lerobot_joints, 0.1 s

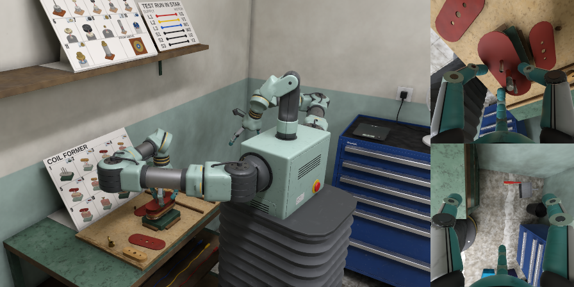R joints 100 72 -86 133 -141 114 -51, 431 -356 205, 39 -14 -91, -28 -96 2, 142, tips 0 -82 147, 71 41 147, -71 41 147. L joints 90 40 -90 117 -125 109 50, 436 162 117, -1 0 -100, 99 14 -1, 58, tips 0 40 146, 30 -20 146, -30 -20 146. Torso joints 389. Camera -520 998 878, 59 -71 -39, -76 -65 1
{"right_j1.pos": 100.1, "right_j2.pos": 71.6, "right_j3.pos": -86.2, "right_j4.pos": 133.5, "right_j5.pos": -140.7, "right_j6.pos": 114.4, "right_j7.pos": -51.4, "right_grip.pos": 100, "right_thumb_x.pos": 0.0, "right_thumb_y.pos": -81.9, "right_thumb_z.pos": 146.6, "right_index_x.pos": 70.8, "right_index_y.pos": 40.8, "right_index_z.pos": 146.7, "right_middle_x.pos": -70.8, "right_middle_y.pos": 40.8, "right_middle_z.pos": 146.7, "left_j1.pos": 90.4, "left_j2.pos": 39.7, "left_j3.pos": -90.3, "left_j4.pos": 116.7, "left_j5.pos": -124.7, "left_j6.pos": 109.3, "left_j7.pos": 50.0, "left_grip.pos": 41, "left_thumb_x.pos": 0.0, "left_thumb_y.pos": 39.5, "left_thumb_z.pos": 146.2, "left_index_x.pos": 30.3, "left_index_y.pos": -19.8, "left_index_z.pos": 145.9, "left_middle_x.pos": -29.6, "left_middle_y.pos": -19.6, "left_middle_z.pos": 146.0, "t1.pos": 389.1}

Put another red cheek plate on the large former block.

{"right_j1.pos": 100.1, "right_j2.pos": 71.6, "right_j3.pos": -86.2, "right_j4.pos": 133.5, "right_j5.pos": -140.7, "right_j6.pos": 114.4, "right_j7.pos": -51.4, "right_grip.pos": 100, "right_thumb_x.pos": 0.0, "right_thumb_y.pos": -81.8, "right_thumb_z.pos": 146.7, "right_index_x.pos": 70.7, "right_index_y.pos": 40.8, "right_index_z.pos": 146.8, "right_middle_x.pos": -70.7, "right_middle_y.pos": 40.8, "right_middle_z.pos": 146.8, "left_j1.pos": 90.1, "left_j2.pos": 39.6, "left_j3.pos": -90.3, "left_j4.pos": 116.8, "left_j5.pos": -125.0, "left_j6.pos": 109.1, "left_j7.pos": 50.3, "left_grip.pos": 46, "left_thumb_x.pos": 0.0, "left_thumb_y.pos": 43.5, "left_thumb_z.pos": 146.2, "left_index_x.pos": 37.3, "left_index_y.pos": -21.8, "left_index_z.pos": 145.9, "left_middle_x.pos": -36.6, "left_middle_y.pos": -21.6, "left_middle_z.pos": 146.0, "t1.pos": 389.1}
